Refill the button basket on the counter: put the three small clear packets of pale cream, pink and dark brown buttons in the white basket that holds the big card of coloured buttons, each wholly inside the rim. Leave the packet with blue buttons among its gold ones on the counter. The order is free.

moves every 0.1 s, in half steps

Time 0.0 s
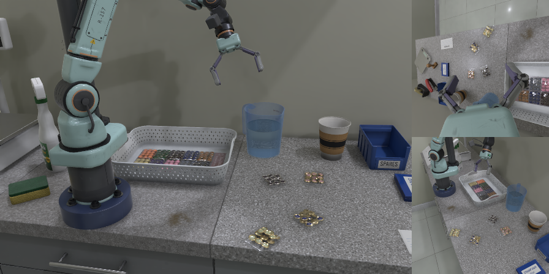C524 R516560462525582449404526496092e451496463

R500500500500500500488
R500508492
R500518477500498502500
R499534455501490504500
R500550436502480508500
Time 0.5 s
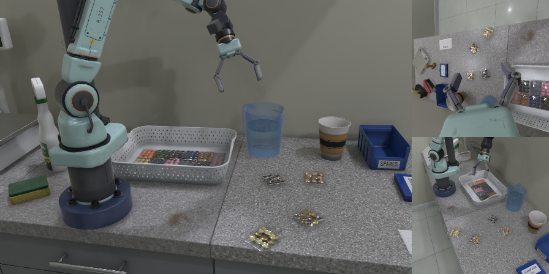C524 R516563457525583450403525493080e451495461

R499564422503470512500
R499572414504464516500
R498574410504460517500
R498576410504460517500
R498578412504460516500
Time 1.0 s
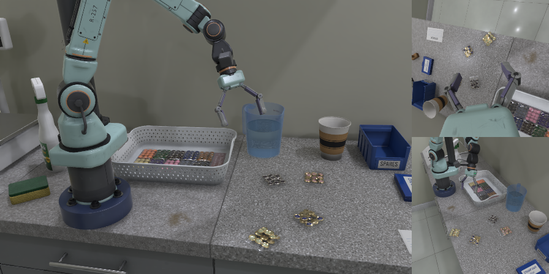C524 R516578439528587459406515468080e450493453

R501580413504460516500
R501582415504458516500
R502586419502458518500
R503590423502460518500
R505594429502460518500
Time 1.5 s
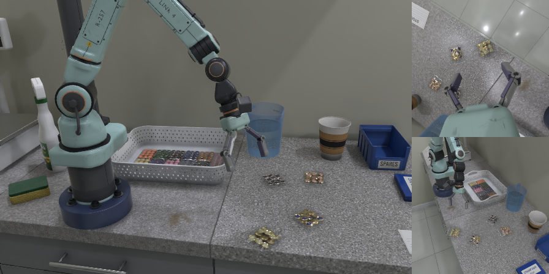C524 R516597422527591469419505442080e460497447

R507596436504462516500
R509600446503466514500
R508592459502474510500
R510576473
R506552484
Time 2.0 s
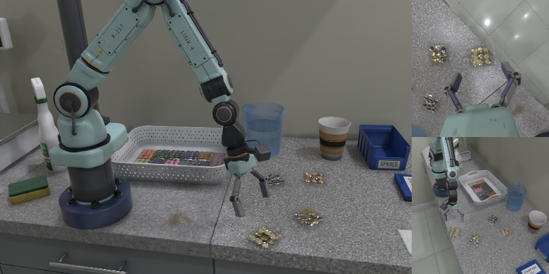C524 R518615412525594476431500427080e475508440

hold
hold
hold
R500502500
R505514495
R510530489500502500500
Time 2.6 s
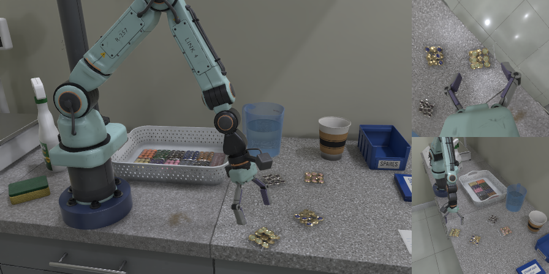C524 R519619411525594476431500427080e478511439

R515546484
R515554480500502500492
R514550482
R511540485
R506524490
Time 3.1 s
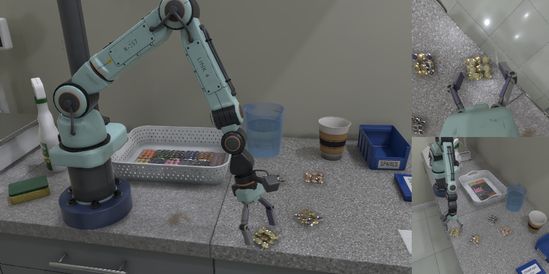C524 R521628408525594476431500428072e485519437

hold
hold
R500500500500500498460
R500500500500500500460
R500500500500500500460
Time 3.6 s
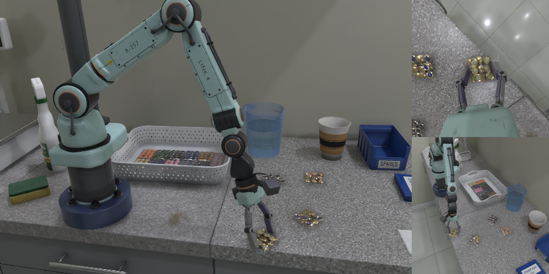C524 R522629407525594476431500428039e485521436

R500500500500500500490
R498502500500502500490
R498502500500502500490
R498502500500500500490
R500502500500500500490
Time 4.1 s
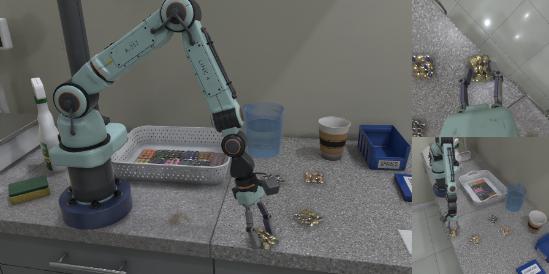C524 R522629407526594476430500428039e485520436

R500502500500500500490
R500502500500500500490
R500502500500500500490
R500502500500500500490
R500502500500500502490
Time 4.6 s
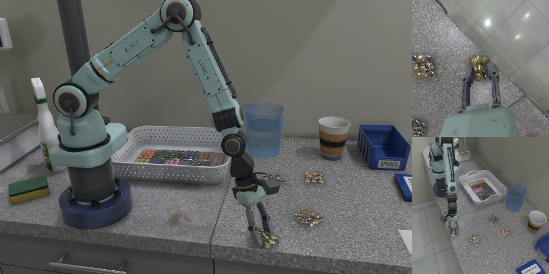C524 R522629407526593476430501428022e485520436

R500502500500500502490
R500502498500500500490
hold
R498504499
hold
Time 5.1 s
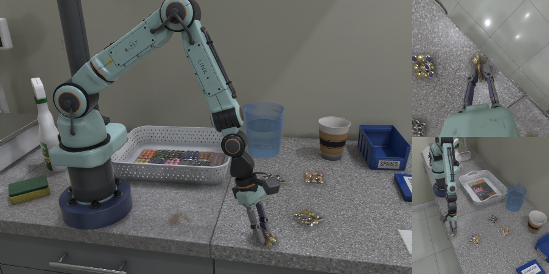C524 R522629407526594476430501428011e485520436

hold
R500504500
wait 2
R500490500500500502495
R499476502500500502495
R497452505500500500495
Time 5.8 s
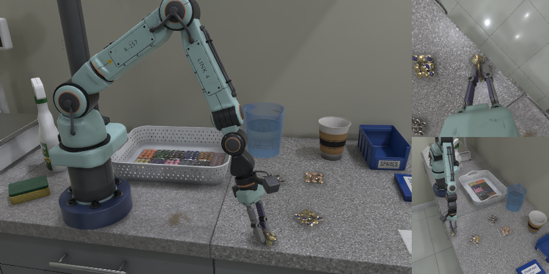C524 R522627407525594476430500428007e485519436

R495436512
R493434514
R492446517500500500495
R493466512500500500495
hold
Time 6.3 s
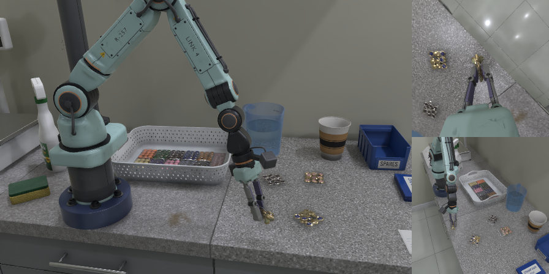C524 R520616410526594476430501428009e477510439

hold
hold
hold
hold
hold
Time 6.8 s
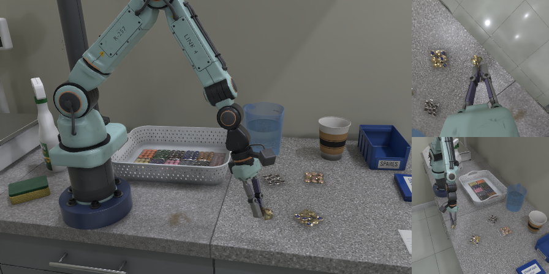C524 R520615410526594476430501428003e477510439

hold
R499484513
R495468530500496500500
R490450560500486502500
R485442586500476502500
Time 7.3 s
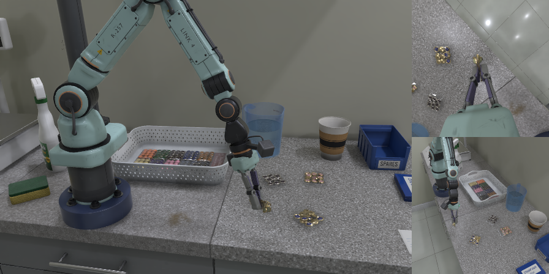C524 R519611415526594476432501427003e474507441

R478444609499466502500
R473452622499458502500
R466466628500454502500
R460476630500452502500
R454486629500452502500
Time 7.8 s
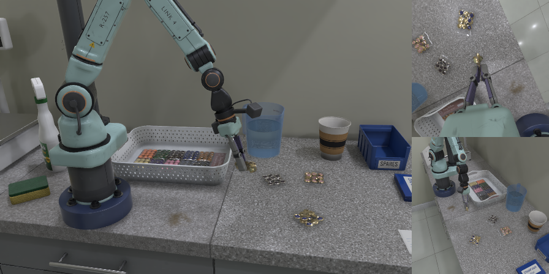C524 R514602436530594483453499412003e461498449

R447492627500452502500
R441498626500452502500
R436498623500452502500
R431500620500452502500
R426498618500452502500
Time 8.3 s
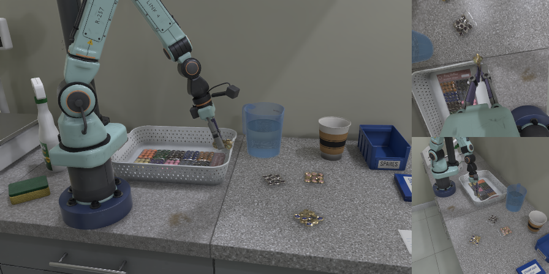C524 R501601466533594495489499401003e453495456

R421498613500452502500
R416498610501452504500
R411500605501452504500
R406504602501452504500
R405516596500452502500
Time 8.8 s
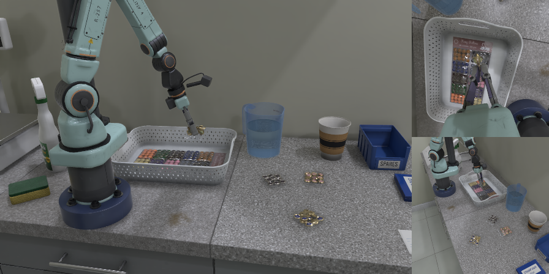C524 R484601489531595507524499403003e447494461

R408536587500454502500
R423568569500458502500
R438594551500464502500
R460604531500476502500
R477596516500486502500
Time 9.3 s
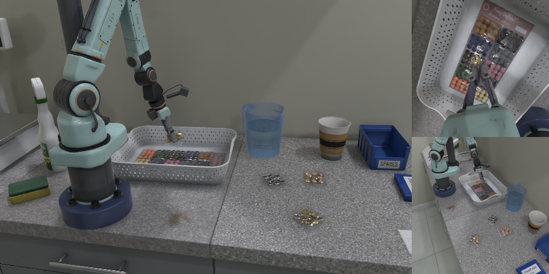C524 R469612502527595515549499413003e453502476

R489574507
R497552503502498500540
R499530502502500500540
R500514500500500500540
R500504500500500500540
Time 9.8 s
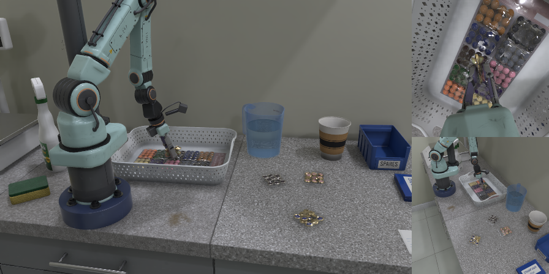C524 R467625504526595516553500415013e459511485

R500500500500500500532
hold
hold
hold
R502480500
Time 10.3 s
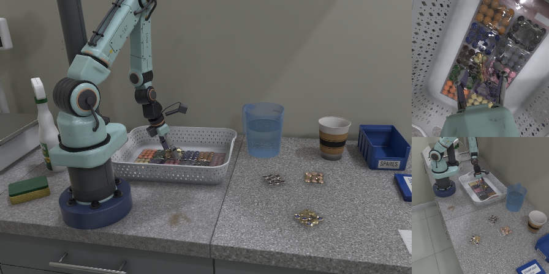C524 R467626504526595516553500415052e459512485

R506458499
R513428495500502500500
R522408490500506498500
R547404482500512498500
R571412472500518498528
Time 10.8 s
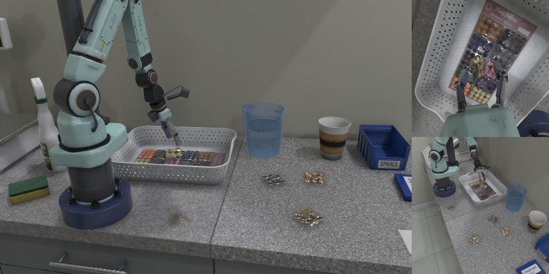C524 R469614503527595516551500414052e452500473

R597438461501524496500
R613462457501526496500
R620482453501526496500
R624490450501526496500
R622494451501526496500
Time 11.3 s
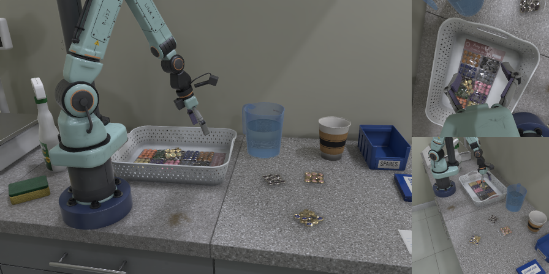C524 R493603494531594511534499406080e454497463

R624496450501526496500
R624496450501526496500
R624496450501526496500
R624496450500528494500
R622498451500528494500
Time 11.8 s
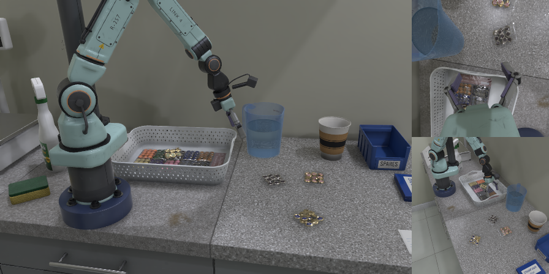C524 R519602483536593505516499401080e464502461

R622504453500526494500
R622512451501526496500
R620522453501526496500
R616534452501526496500
R605552459501524496500
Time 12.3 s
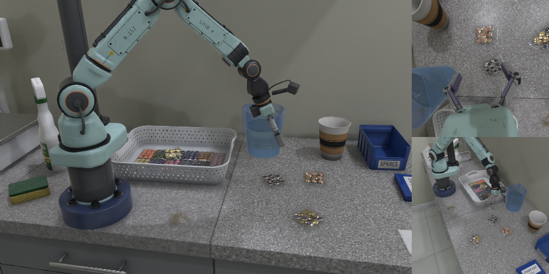C524 R544605473539592498496500400080e477513460

R592566462499520496500
R569566472
R547556480500506498500
R524536490
R512518497
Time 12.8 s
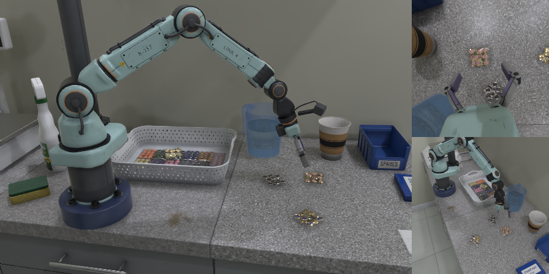C524 R558617467540592495487500401080e488527460

hold
hold
hold
R506514500
R514530499e512530514
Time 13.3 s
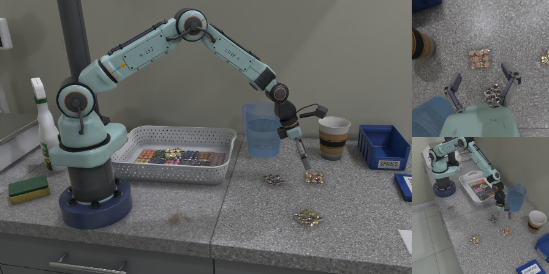C524 R559618467540591495487500401080e488528460

R522548499e517548518
R527554499502500500492e520556515
R524550498e519554510
R520540497
R512524499
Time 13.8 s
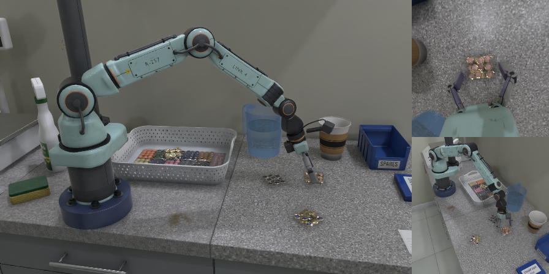C524 R564628467540592495487501401072e492538463

hold
hold
R500502500500500498460
R500502500500500498460
R500500500500500500460
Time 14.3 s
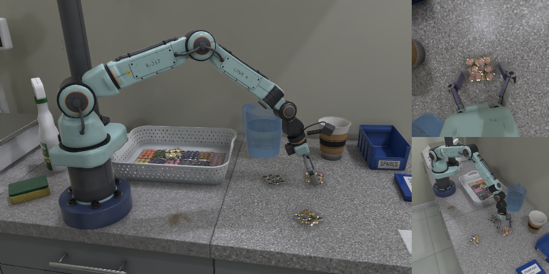C524 R565629467541591495487500401066e493540463

R500500500500500500460
R500500500500500500490
R500502500500500500490
R500502500500500500490
R500502500500500500490
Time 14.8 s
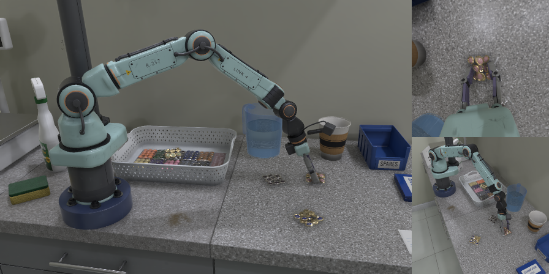C524 R565629467541591495487500401031e492540463

R498502500500500500490
R498504500500500502490
R498504500500500502490
R498504500500500502490
R499504502500500500494
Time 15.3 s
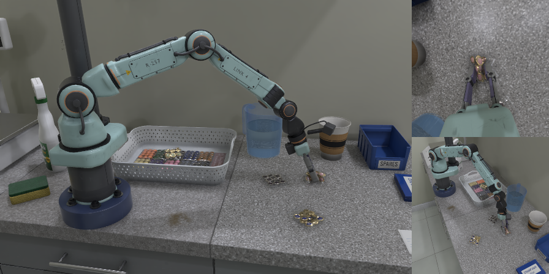C524 R565629467540591495487500401018e492540463

hold
hold
hold
hold
hold
R500492500500498500495
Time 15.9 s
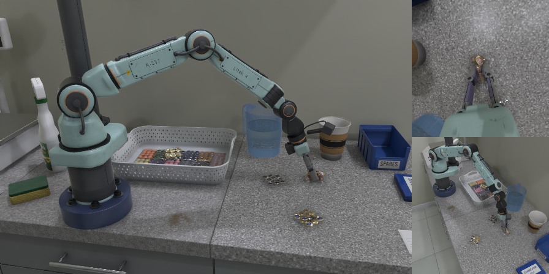C524 R565629467541591495487500401011e492540463

R500476500500498500495
R495452503500500500495
R489434507
R484436508
R483446506
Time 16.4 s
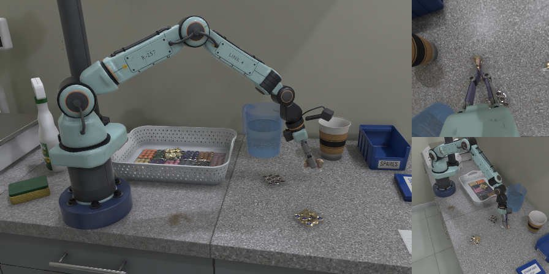C524 R563619468541591495487500401004e490533463

R487466505
hold
hold
hold
hold
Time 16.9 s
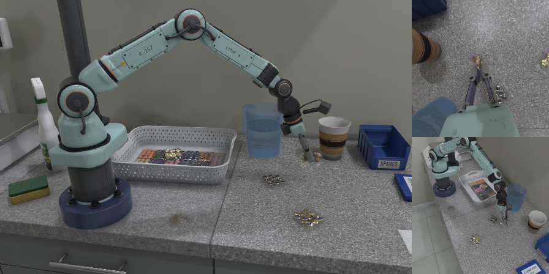C524 R562615468541591495487500401004e488529464

R485488506
R468476514500498500500
R441460527500494502500
R421448537500492502500
R404442543499488502500
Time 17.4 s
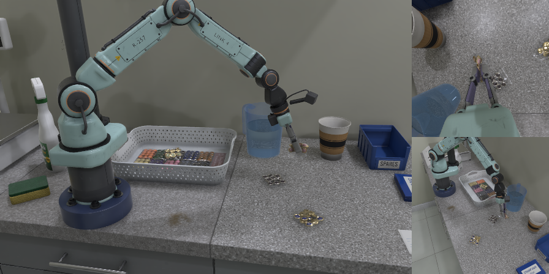C524 R552609473540591496490500400004e482521465

R394440547499486504500
R390442548499482504500
R389442549499482504500
R387444551499482504500
R385444552499482504500
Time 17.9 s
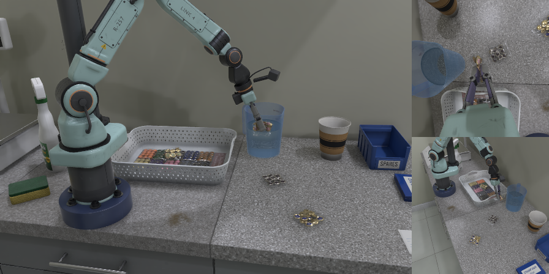C524 R529596483539592501502500400004e465505466

R385446552499482504500
R385446552501482504500
R387446551501482504500
R387448551499482504500
R385460552499482504500
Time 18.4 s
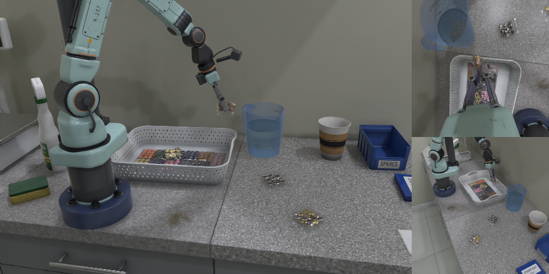C524 R507586493536593505514500401004e447494462

R385480552499482504500
R404526543499484504500
R427570531499484504500
R457608519499482504500
R478626510501482504500
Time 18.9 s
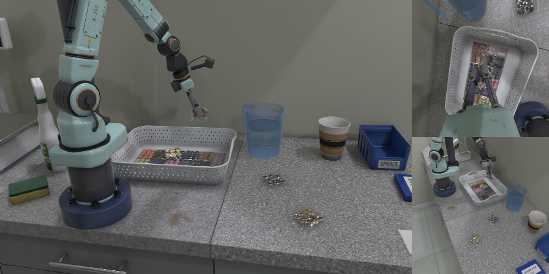C524 R489593501533594509526500404004e443494464

R489632505501484504500
R492630502500488502500
R494616501
R494598501500496500500
R496574501
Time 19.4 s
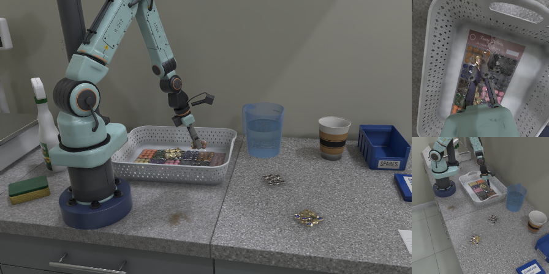C524 R487620502531595511534500406004e458507480

R498552500500498500540
R498528500500500500540
R500512500500500500540
R500502500500500500540
R500500500500500500538
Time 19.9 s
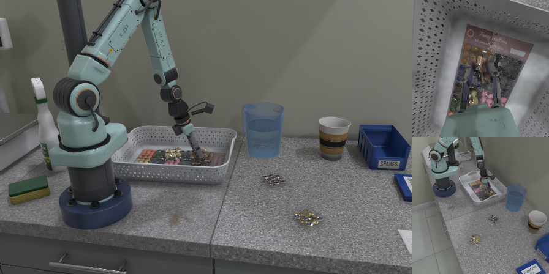C524 R487625502531595511535500406041e461512484

hold
hold
hold
hold
hold
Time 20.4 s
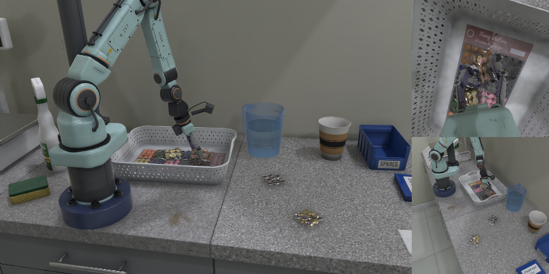C524 R487625502531595511535500406052e461512484

R502478500
R503454497
R509420494500506500500
R515398488500512500500
R538392472500522498500
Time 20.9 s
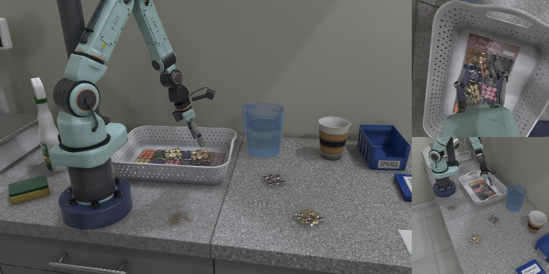C524 R489612501531594510531500405052e456504477

R561402454500528498528
R585432435500532498500
R600462423500534498500
R609490417500536498500
R611506416500536498500
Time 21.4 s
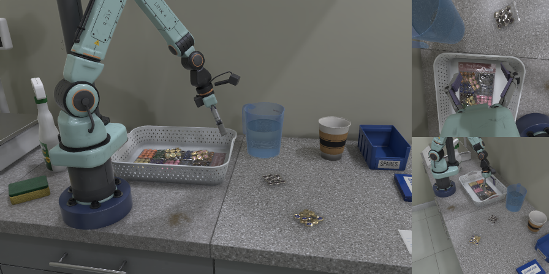C524 R507601487534594502508500400080e455498466

R609524417501536498500
R605538418501534496500
R596558424499532496500
R585570435499530496500
R564572451500522498500
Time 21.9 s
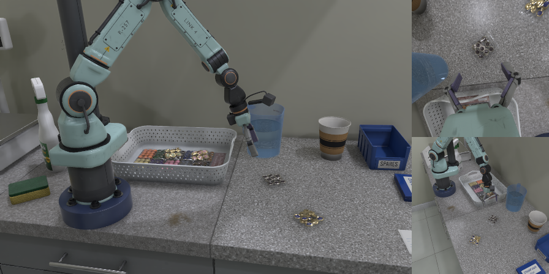C524 R528611471535593494484500401080e470508465

R545560466
R524540482
hold
hold
hold
hold
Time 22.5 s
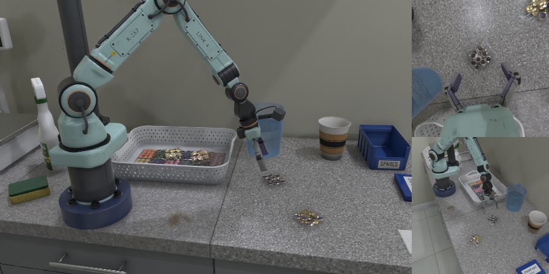C524 R532618468535593493481500402080e477515466

R506514499500502500500
R514530497
R521546495
R526554496500500498492
R526550496
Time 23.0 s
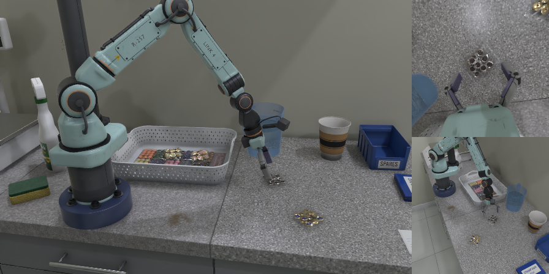C524 R536625467536593493480500402080e481520466

R520540497
R512524497
hold
hold
R500500502500500500460
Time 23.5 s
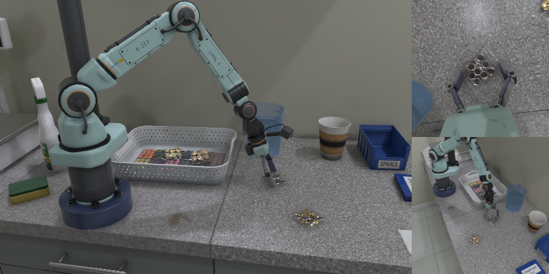C524 R538629466536593492480500402070e484525467

R500500502500500500460
R500500500500500500460
R500500500500500500490
R498502499500500502490
R498502500500500502490
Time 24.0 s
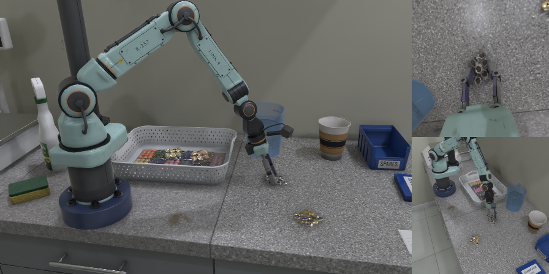C524 R538629467536593493480500402033e484524467

R500502500500500500490
hold
R500504498500500500490
R498504499500500500490
R498504499500500502494
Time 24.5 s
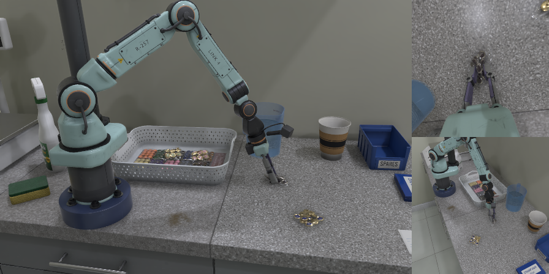C524 R538629467536593493480500402015e484524467

hold
hold
hold
hold
R500492500500500500494
R498478500500500500494
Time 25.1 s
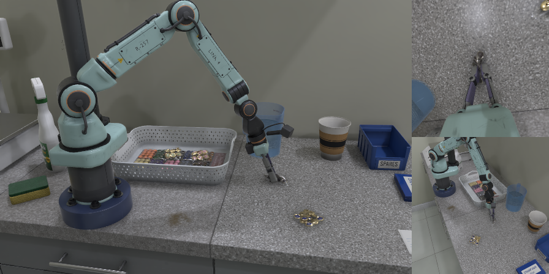C524 R538628467536593493480500402004e484524467

R495454503
R487436505
R483434506
R481446507
R486466503
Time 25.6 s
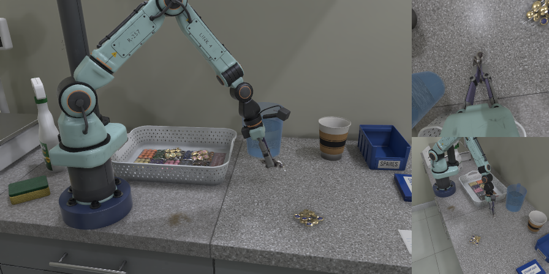C524 R535617468536593493480500402004e478516466

hold
hold
hold
hold
R497480503
R493458504500498500500
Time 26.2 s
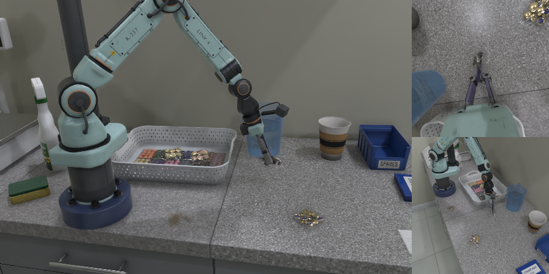C524 R534615468536593493480500402004e476514465

R480426509500494500500
R464408513499488502500
R436410522499482502500
R411424531499480504500
R390452540501478504500
